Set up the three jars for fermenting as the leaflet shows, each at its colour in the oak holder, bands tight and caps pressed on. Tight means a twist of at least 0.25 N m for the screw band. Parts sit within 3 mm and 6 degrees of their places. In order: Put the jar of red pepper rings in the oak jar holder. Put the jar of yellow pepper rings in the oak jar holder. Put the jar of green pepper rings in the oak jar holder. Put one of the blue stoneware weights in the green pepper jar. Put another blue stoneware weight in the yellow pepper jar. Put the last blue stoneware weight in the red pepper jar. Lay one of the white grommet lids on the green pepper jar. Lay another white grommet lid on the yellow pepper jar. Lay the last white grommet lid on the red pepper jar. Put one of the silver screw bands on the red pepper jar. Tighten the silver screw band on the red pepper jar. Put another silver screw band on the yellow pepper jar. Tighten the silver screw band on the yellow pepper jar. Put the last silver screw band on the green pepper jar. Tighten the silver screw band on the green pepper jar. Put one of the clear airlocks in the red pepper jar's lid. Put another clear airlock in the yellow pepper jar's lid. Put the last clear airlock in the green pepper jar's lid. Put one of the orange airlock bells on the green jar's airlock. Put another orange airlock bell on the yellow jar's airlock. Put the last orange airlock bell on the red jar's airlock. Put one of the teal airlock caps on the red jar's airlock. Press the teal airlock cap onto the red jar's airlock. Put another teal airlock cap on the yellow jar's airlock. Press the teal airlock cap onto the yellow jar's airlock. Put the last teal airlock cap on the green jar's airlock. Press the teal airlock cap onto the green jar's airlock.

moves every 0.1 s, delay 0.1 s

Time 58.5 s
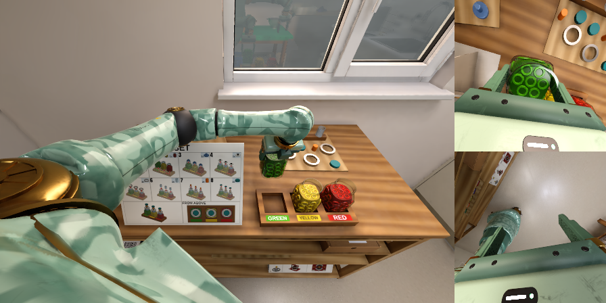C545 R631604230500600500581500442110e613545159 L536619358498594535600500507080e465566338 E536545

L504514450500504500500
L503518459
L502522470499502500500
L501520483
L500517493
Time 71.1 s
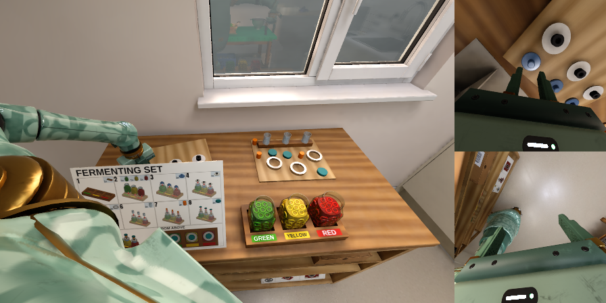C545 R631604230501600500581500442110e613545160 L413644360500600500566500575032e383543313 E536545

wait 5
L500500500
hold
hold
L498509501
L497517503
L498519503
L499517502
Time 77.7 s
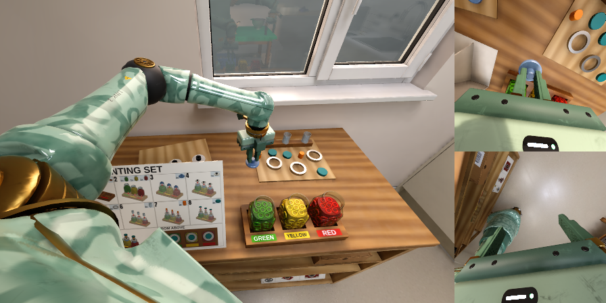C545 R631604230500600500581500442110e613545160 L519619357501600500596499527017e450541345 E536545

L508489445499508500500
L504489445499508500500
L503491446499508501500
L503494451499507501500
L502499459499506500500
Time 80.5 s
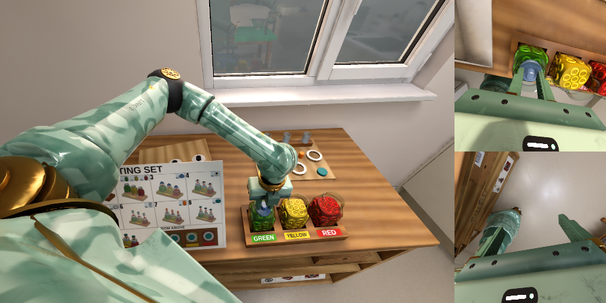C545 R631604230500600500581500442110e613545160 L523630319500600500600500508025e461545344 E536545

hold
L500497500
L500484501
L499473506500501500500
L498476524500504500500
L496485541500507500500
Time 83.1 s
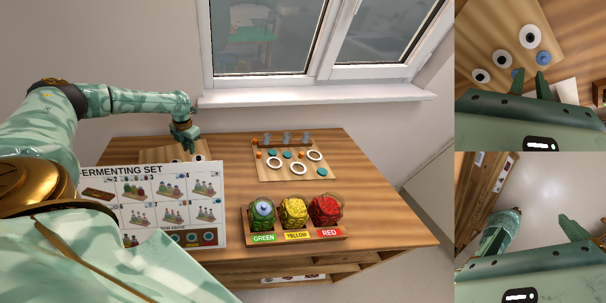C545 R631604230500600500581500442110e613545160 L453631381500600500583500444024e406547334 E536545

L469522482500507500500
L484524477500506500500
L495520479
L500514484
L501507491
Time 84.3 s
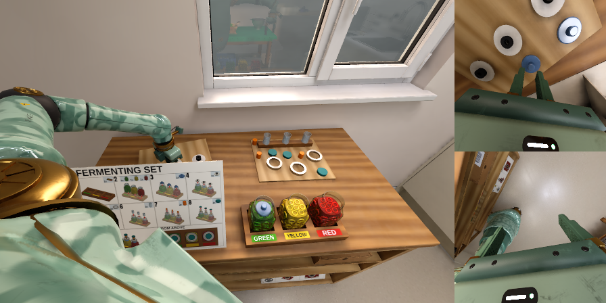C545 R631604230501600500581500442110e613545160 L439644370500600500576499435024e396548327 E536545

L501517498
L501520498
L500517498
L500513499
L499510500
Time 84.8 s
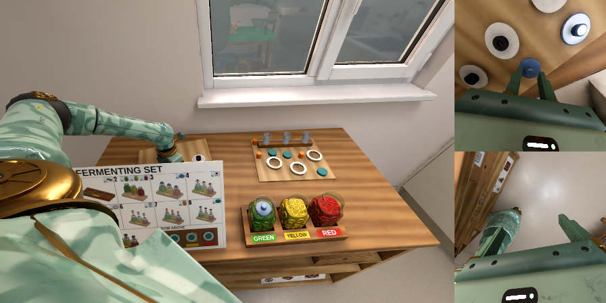C545 R631604230500600500581500442110e613545160 L439653369500600499576499435033e399551329 E536545

L500506500e504500503
hold
hold
hold
L500499500500501501476
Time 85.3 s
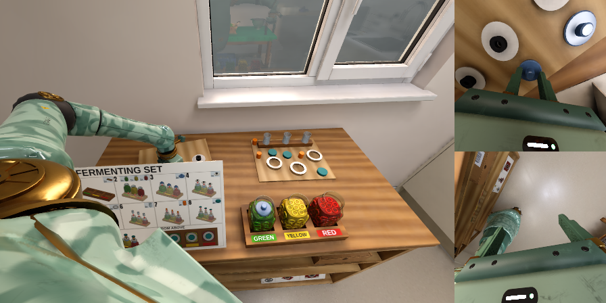C545 R631604230500600500581500442110e613545160 L439655369500600500576499435033e401552330 E536545

hold
L500499500500500500500
hold
hold
hold
L502485506
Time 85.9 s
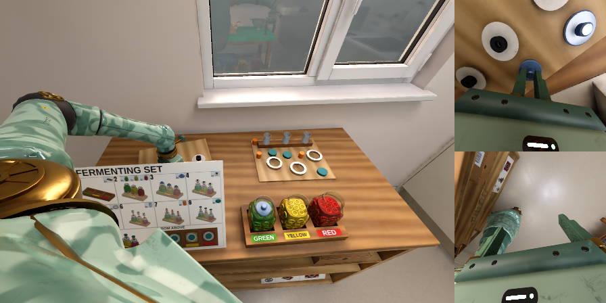C545 R631604230501600500581500442110e613545160 L439655369500600500575500434017e401552330 E536545

L506470512
L518463514500498500500
L532464512500497500500
L544468509500497500500
L550474505500497500500
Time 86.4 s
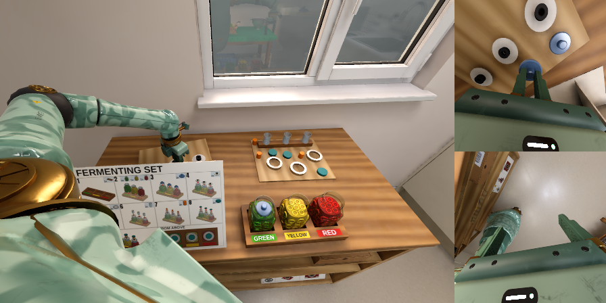C545 R631604230501600500581500442110e613545160 L447641374500600500577500436017e402548331 E536545

L553478502500497500500
L554479501500497500500e534496518
L554480501500498500500e538494518
L554480501500498500500
L553480500500497500500
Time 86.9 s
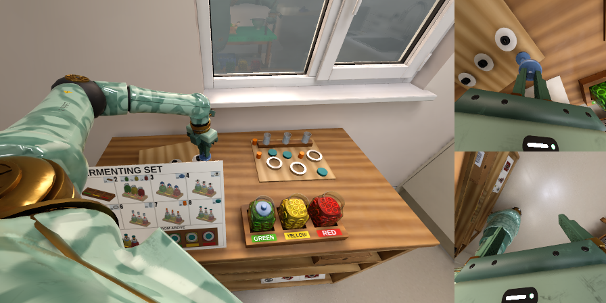C545 R631604230501600500581500442110e613545160 L475629376500600500580500440017e418547340 E536545

L553480499500497499500
L554481495500497499500
L553482490500497500500
L552484484500497500500
L551485478500497499500
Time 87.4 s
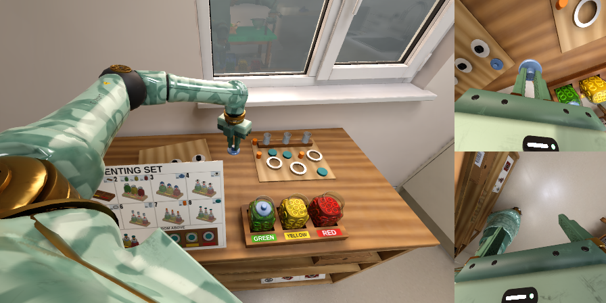C545 R631604230501600500581500442110e613545160 L504619374499600500584500445017e440544345 E536545

L548488471500497499500
L544490466500497500500
L539493460499497500500
L535496456499497500500e529491495
L532498453500497500500
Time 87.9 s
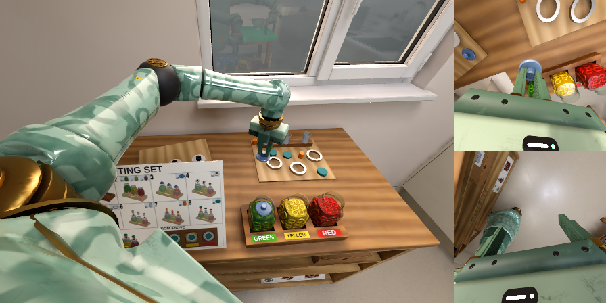C545 R631604230501600500581500442110e613545160 L528613358500600500587500450017e459541344 E536545

L529499451500498500500
L528499450500498499500
L527500451499497500500
L524503456499497500500
L520506463500498500500
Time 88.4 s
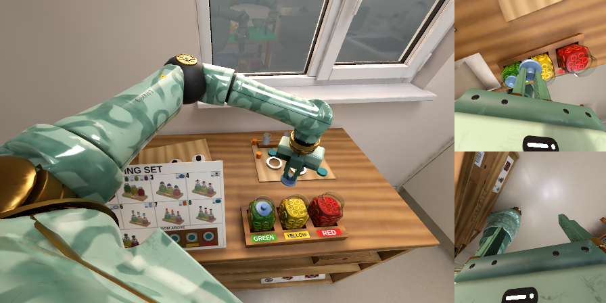C545 R631604230501600500581500442110e613545160 L544613332500600500589500454017e475538340 E536545

L513512476
L506515488
L502510497499499499500
L500503500
L499500500500500500500
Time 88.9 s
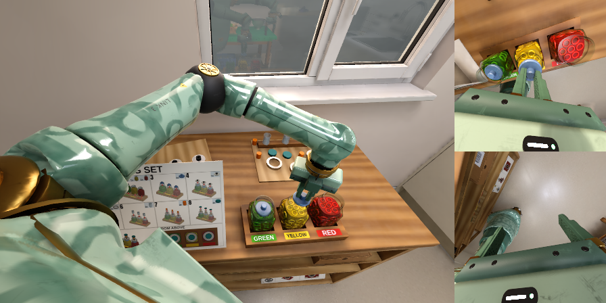C545 R631604230500600500581500442110e613545160 L551618321500600500590500457017e483541336 E536545

hold
hold
hold
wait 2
L499502500
L499506500
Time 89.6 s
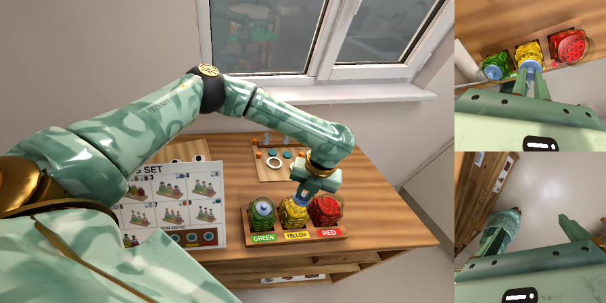C545 R631604230500600500581500442110e613545160 L551618321500600500590500457017e483541336 E536545

L499512500
L499517500
L499520500
L500519500
L500515500
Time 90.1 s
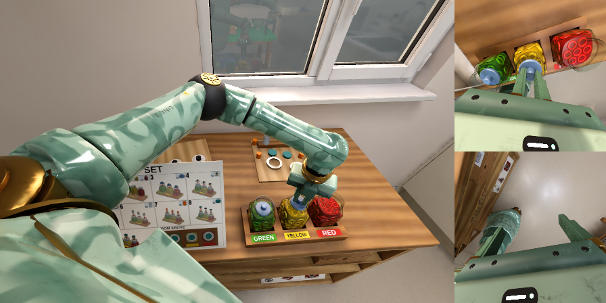C545 R631604230500600500581500442110e613545160 L550626321500600500590500457017e483546336 E536545

L500510500
hold
hold
L500500500
hold
L499500500500500500510
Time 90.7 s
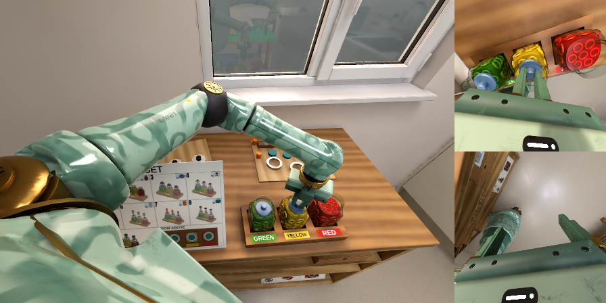C545 R631604230501600500581500442110e613545160 L550630321500600500590500457017e484549335 E536545

L499500500500500500507
hold
hold
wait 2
L500497500
L500484500
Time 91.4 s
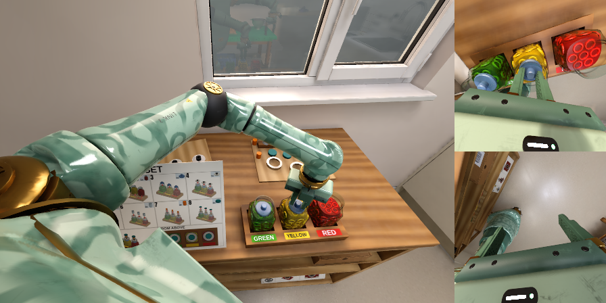C545 R631604230500600500581500442110e613545160 L550631321500600500590500456024e484549335 E536545

L498471503
L490466514500501500500
L481471526501502499500
L475484537502503499500
L472497544502503499500
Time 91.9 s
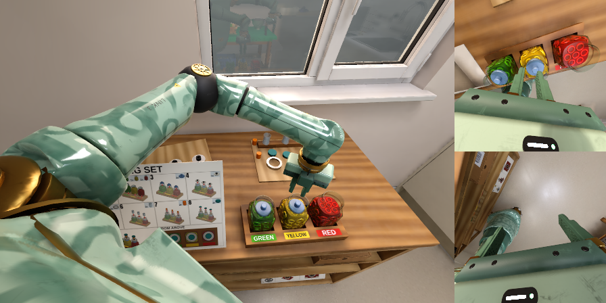C545 R631604230500600500581500442110e613545160 L546618327501600500589500455024e477541339 E536545

L470505546502503499500
L470507545502503499500
L470508545502503499500
L470509545503504499500
L469509544503504499500
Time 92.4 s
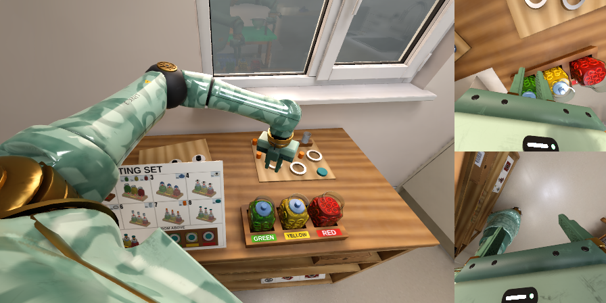C545 R631604230500600500581500442110e613545160 L531619351503600504587499450024e460543344 E536545

L468508543502503499500
L465509540502503499500
L462509538503503499500
L458509533503503499500e469503499
L456509528502503499500e469502498
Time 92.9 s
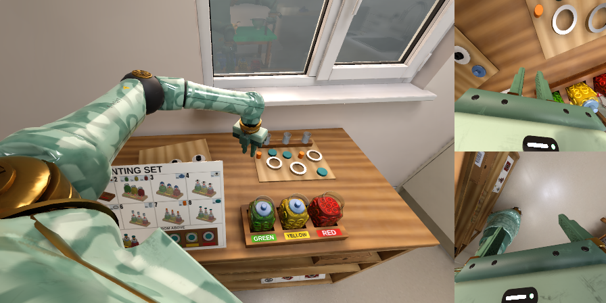C545 R631604230500600500581500442110e613545160 L513624373505600507583500444024e445547345 E536545

L452509521502504499500e464502496
L449509513503504499500
L448509504503503498500
L448509498502503498500
L449513493502503499500
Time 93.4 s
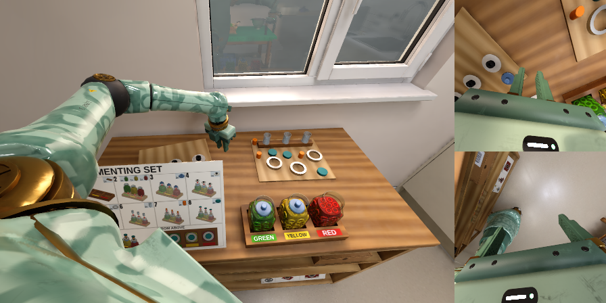C545 R631604230500600500581500442110e613545159 L487629383508599511579500439024e425548342 E536545

L453517489502503499500
L464521486501503499500
L475524486501502499500
L488523487
L496519489500501500500
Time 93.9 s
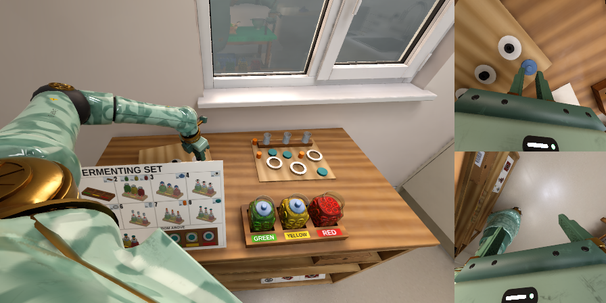C545 R631604230500600500581500442110e613545160 L466639377511598513576500435024e407550334 E536545

L499510494
L500503498
hold
hold
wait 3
L501508501500500500508
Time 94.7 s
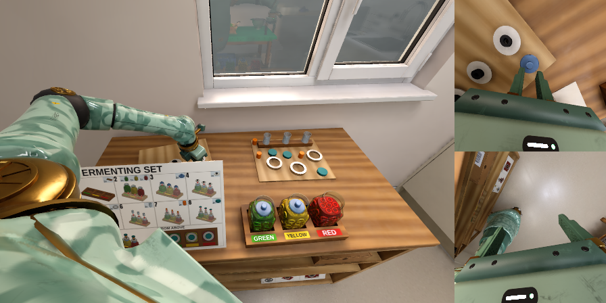C545 R631604230501600500581500442110e613545160 L465644375511598513575500434024e407551334 E536545

L501516503
L502519504
L502517503
L501514502
L501510501
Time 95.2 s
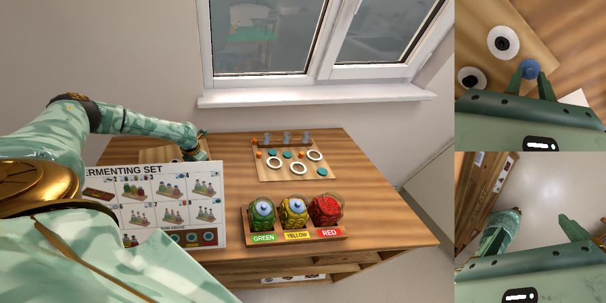C545 R631604230500600500581500442110e613545159 L466652376511599513575500434032e410555335 E536545

L500505500
L500501500
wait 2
L500500500500499500477
hold
L500500500500500500500
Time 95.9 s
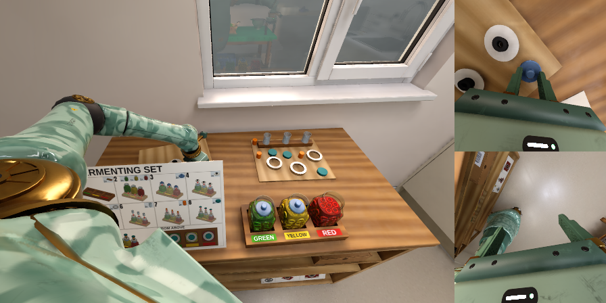C545 R631604230501600500581500442110e613545160 L466654376511598513575500434020e412556335 E536545

hold
hold
hold
L508488503e503492503
L518477507
L531476513
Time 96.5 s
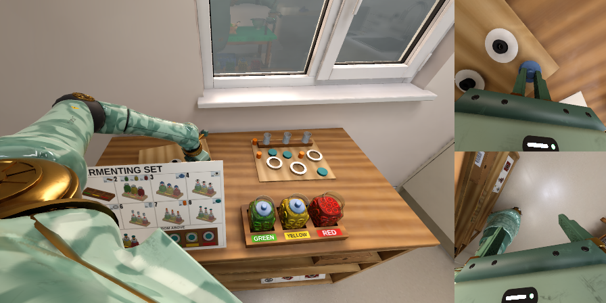C545 R631604230501600500581500442110e613545159 L468651377512598513576500435017e413555336 E536545

L542482518
L548485521
L549485520
L550484514
L552484507
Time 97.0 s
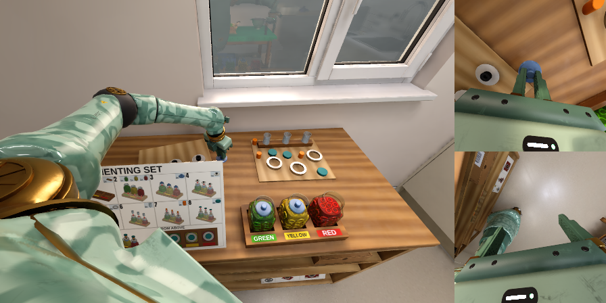C545 R631604230501600500581500442110e613545159 L491642387511599513576500434017e429555342 E536545

L552484497
L551483489
L548483481e534491502
L545484474
L543485469
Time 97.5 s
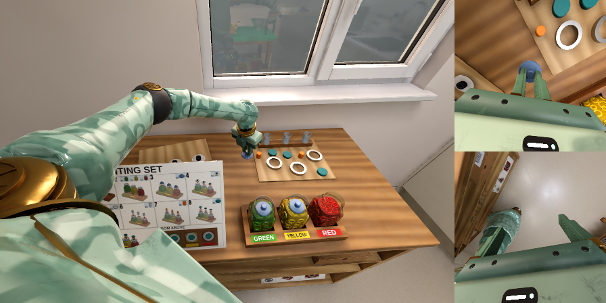C545 R631604230501600500581500442110e613545160 L518634382511598514576501435017e450554344 E536545

L541486465
L539485464
L538486462499500500500
L537486461
L537486461e531489492
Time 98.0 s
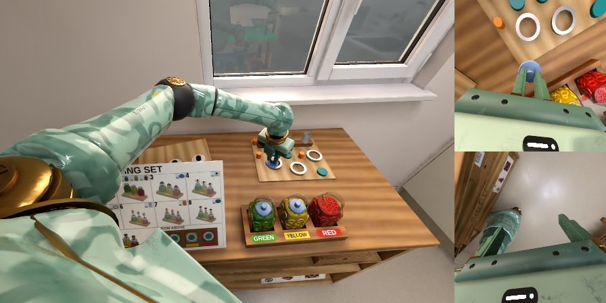C545 R631604230501600500581500442110e613545160 L540626363511599513576500435017e464550343 E536545

L537486461
L538486462
L537486461
L537485462
L537486462
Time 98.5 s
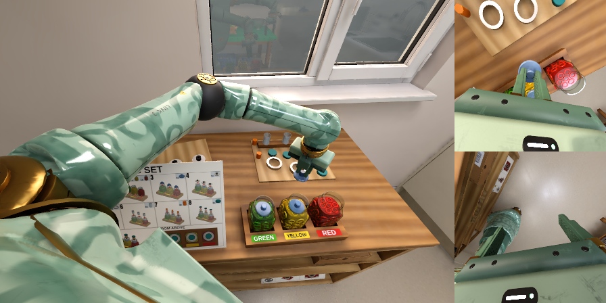C545 R631604230500600500581500442110e613545160 L560619343511599513576500435017e482545337 E536545

L536488463
L533491466
L528496471
L518505481
L508512491
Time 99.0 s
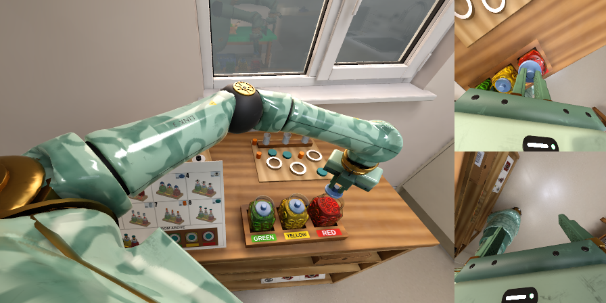C545 R631604230501600500581500442110e613545160 L577615325511599513576500435017e499544324 E536545

L502510498
hold
hold
hold
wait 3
L498502498
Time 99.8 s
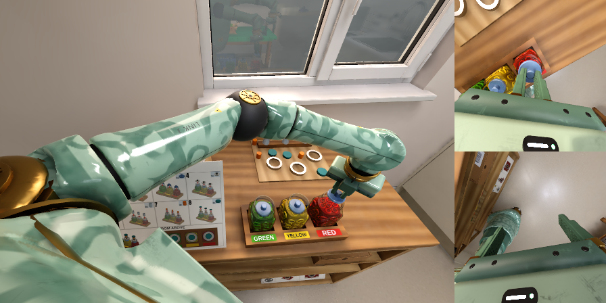C545 R631604230500600500581500442110e613545160 L579618324511598513576500435017e502547322 E536545

L498506497
L498512498
L499517499
L500519500
L500519500
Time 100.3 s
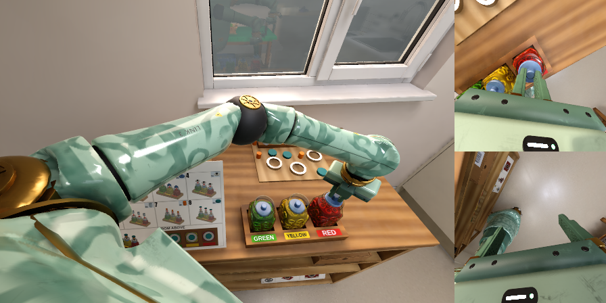C545 R631604230500600500581500442110e613545160 L578623323511598513576500435017e502550321 E536545

L499515500e503506497
L499510499
L500504499
hold
hold
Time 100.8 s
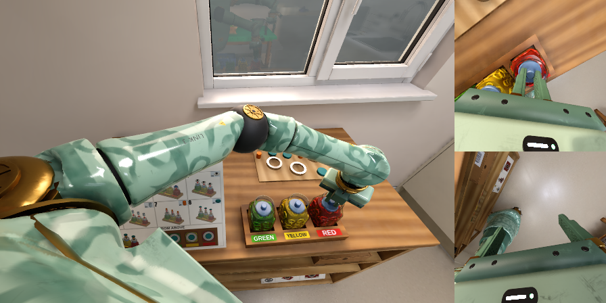C545 R631604230500600500581500442110e613545160 L578630323511598513576500435017e503553320 E536545

L499501500500500500510
L499501500500500500507
hold
hold
hold
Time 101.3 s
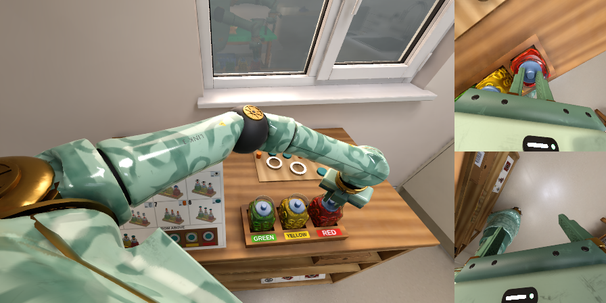C545 R631604230500600500581500442110e613545160 L578630323511598513576500435024e503553320 E536545

hold
L500497500
L498484501
L494472505
L481475517499499500500
L467486529499498501500
L459494536498498501500
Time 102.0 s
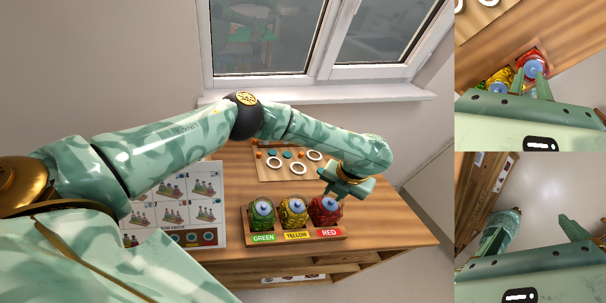C545 R631604230500600500581500442110e613545160 L574622326511598513576500435024e498548325 E536545

L457498538498498501500
L457499538499497501500
L458500538499497502500e464495518
L458500538e464496516
L458500538499498501500e464497514
